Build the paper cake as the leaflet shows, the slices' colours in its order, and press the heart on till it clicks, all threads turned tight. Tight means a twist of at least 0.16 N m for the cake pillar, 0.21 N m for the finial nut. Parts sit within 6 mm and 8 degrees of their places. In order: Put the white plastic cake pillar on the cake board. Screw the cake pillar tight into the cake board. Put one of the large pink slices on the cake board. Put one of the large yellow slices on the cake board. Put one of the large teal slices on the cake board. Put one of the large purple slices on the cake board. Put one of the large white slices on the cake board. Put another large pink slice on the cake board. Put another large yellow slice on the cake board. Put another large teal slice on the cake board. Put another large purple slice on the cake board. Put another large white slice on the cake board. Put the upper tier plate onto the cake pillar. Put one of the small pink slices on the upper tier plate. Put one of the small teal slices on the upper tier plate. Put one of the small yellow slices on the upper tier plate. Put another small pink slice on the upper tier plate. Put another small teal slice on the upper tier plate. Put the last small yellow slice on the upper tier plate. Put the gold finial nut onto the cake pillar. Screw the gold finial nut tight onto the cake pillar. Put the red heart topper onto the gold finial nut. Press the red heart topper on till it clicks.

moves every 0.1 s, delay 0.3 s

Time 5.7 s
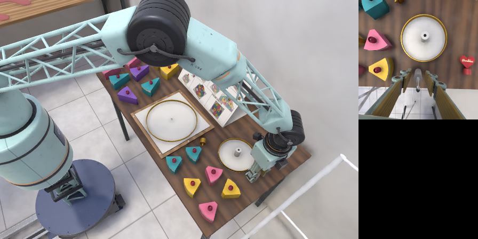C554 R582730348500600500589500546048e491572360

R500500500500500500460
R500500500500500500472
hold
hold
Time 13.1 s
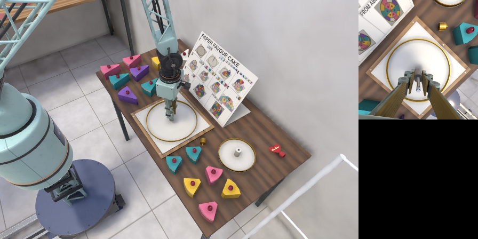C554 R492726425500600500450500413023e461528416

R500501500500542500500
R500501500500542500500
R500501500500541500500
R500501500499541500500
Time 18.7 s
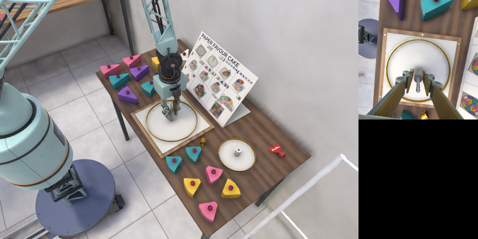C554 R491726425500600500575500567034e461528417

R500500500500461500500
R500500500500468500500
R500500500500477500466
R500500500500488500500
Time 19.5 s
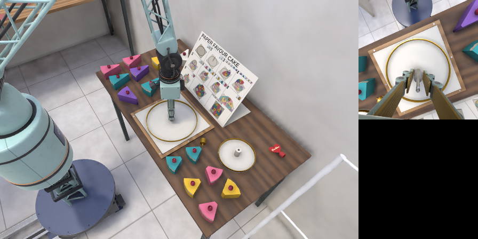C554 R491726426500600500494500600025e461528417

hold
hold
R500500500500509500500
R500500500500518500500
R500500500500529500500
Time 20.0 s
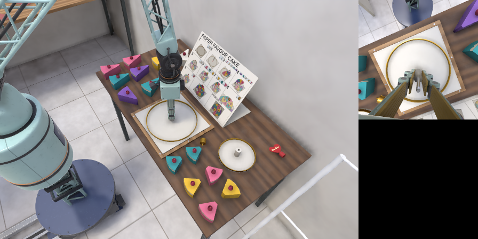C554 R491726426500600500494500600023e461528417

R500500500500537500500
R500500500500541500500
R500500500500541500500
R500500500500541500500
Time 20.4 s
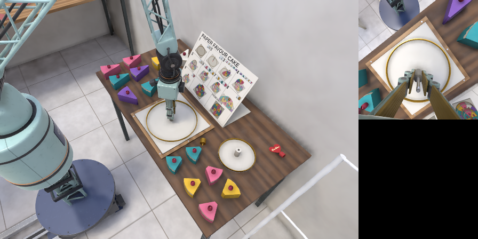C554 R491726426500600500534500594023e461528417

R500500500500541500500
R500500500500542500500
R500500500500541500500
R500500499500541500500
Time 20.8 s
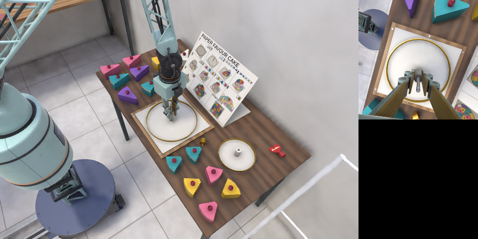C554 R491726426500600500582500557023e461528417

R500500499500541500500
R500500500500542500500
R500500500500542500500
R500500500500542500500
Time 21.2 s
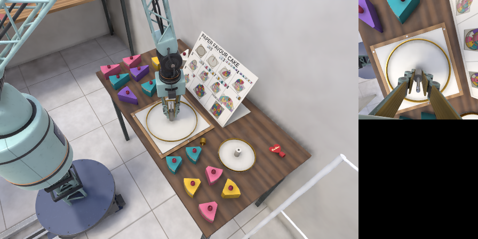C554 R492726425500600500600500500023e461528416

R500500500500541500500
R500500500500541500500
R500500500500541500500
R500500500500542500500
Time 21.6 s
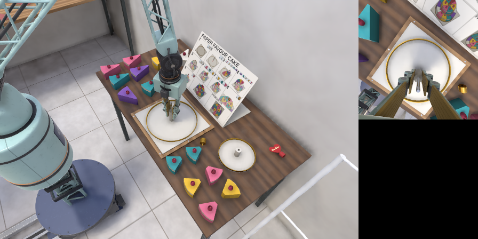C554 R492726425500600500581500441023e461528417

R500500500500541500500
R500500500500541500500
R500500500500542500500
R500500500500542500500
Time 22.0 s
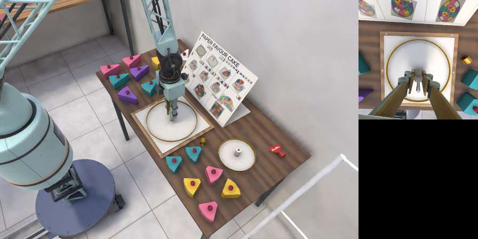C554 R492726425500600500533500405023e461528416

R500500500500541500500
R500500500500541500500
R500501500500541500500
R500501500500541500500
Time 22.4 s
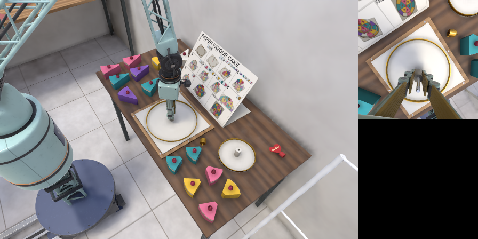C554 R492726425500600500471500404023e461528416

R500501500500541500500
R500501500500542500500
R500501500500542500500
R500501500500541500500
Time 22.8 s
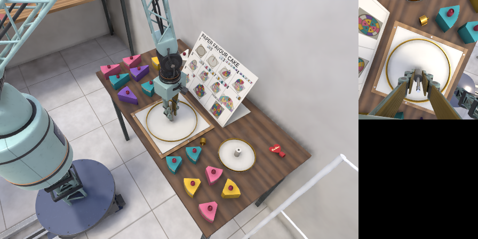C554 R492727425500600500421500438023e461528416

R500501500500541500500
R500501500500541500500
R500501500500541500500
R500501500500542500500
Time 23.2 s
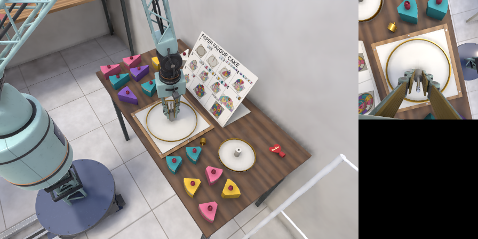C554 R491727425500600500400500495023e461528417

R500501500500541500500
R500501500500541500500
R500501501500539500500
R500501500500530500500
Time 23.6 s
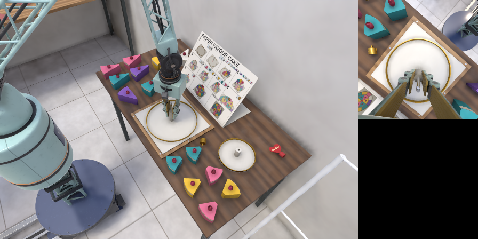C554 R491727425500600500416500554023e461528417

R500501500500520500500
R500501500500510500500
hold
hold
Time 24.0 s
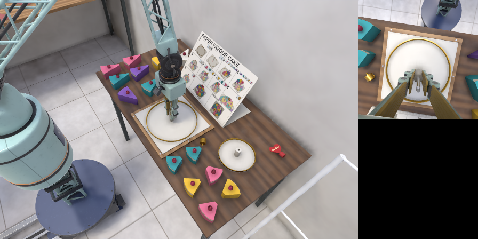C554 R491727425500600500448500586023e461528417

R500501500500499500510
hold
hold
hold
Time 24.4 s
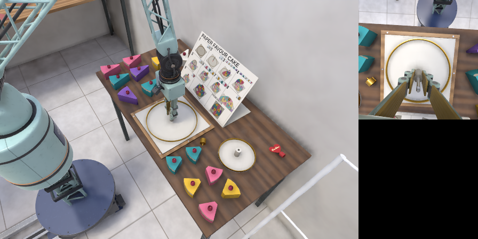C554 R491727425500600500451500587024e461528417

R501499500500499500500
R501499500500492500500
R500500500500483500500
R499500500500471500500
R500500500500463500500
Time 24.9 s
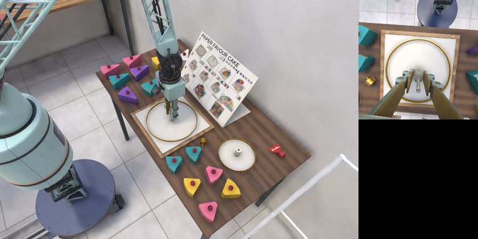C554 R492727425500600500449500586034e462528417

R500500500500460500500
R500500500500459500500
R500500500500459500500
R500500500500459500500
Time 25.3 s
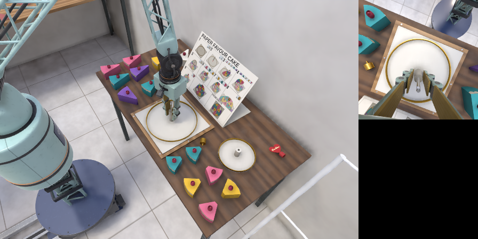C554 R492727425500600500417500555034e461528417

R500500500500459500500
R500500500500458500500
R500500500500459500500
R500500500500459500500
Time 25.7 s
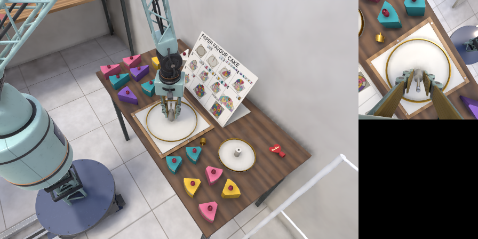C554 R491727425500600500400500497034e461528417

R500500500500459500500
R500500500500459500500
R500500500500459500500
R500500500500459500500
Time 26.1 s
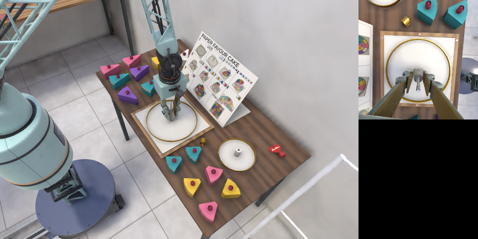C554 R491727425500600500420500440034e461528417

R501500500500459500500
R501500500500459500500
R500500500500459500500
R500500500500459500500
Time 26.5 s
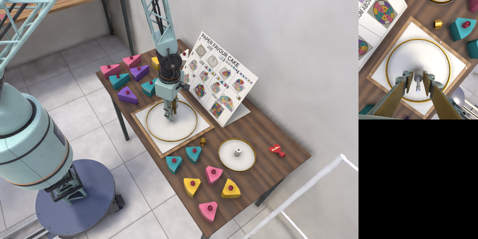C554 R491727425500600500470500405034e461528416

R500500500500459500500
R500500500500459500500
R500500500500459500500
R500500500500459500500
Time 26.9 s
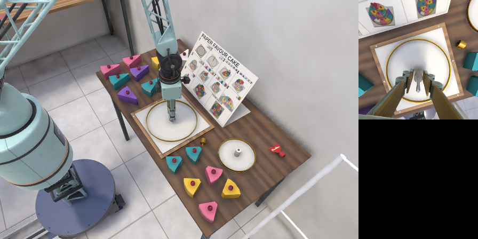C554 R492727425500600500530500405034e462528416

R500500500500459500500
R500500500500459500500
R500500500500459500500
R500500500500459500500
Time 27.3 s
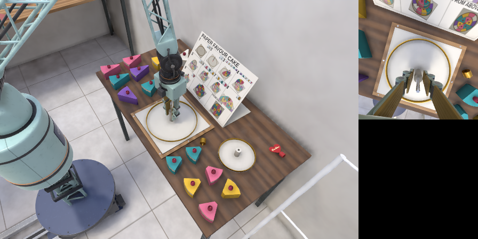C554 R492727425500600500579500439034e462528416

R500500500500459500500
R500500500500459500500
R500500500500459500500
R499500500500459500500
